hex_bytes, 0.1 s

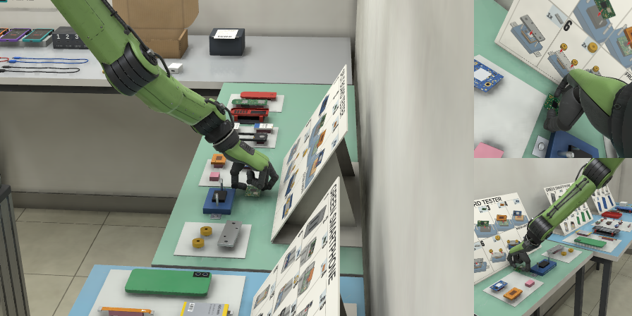R 23 867 1688, 0 100 0, 99 0 -14, 18, tips 17 23 107, 17 70 108, 6 44 67, -10 41 60. Base. Camera 869, -1 42 91, 100 2 0

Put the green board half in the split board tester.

8037F47A67F380A800F6B800800800800800800800800800800800800800800800
